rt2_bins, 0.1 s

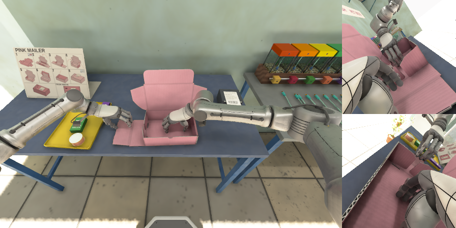R 569 -22 18, 4 2 -100, 4 100 2, 75, tips 11 3 133, 25 95 136, 7 95 135, -11 97 132. L 576 246 47, 4 -32 -95, -7 95 -32, 61, tips 12 -8 134, 25 -86 135, 6 -86 135, -11 -86 131. Base. Head 0 48. Camera 131 2 630, 67 0 -74, 0 -100 0

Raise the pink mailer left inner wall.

0 128 128 128 128 128 128 76 128 128 128 128 128 128 128 128 128 128 128 128 128 125 133 134 128 128 141 128 127 128 128 128 128 128 128 128 128 128 128 128 128 128 128 128
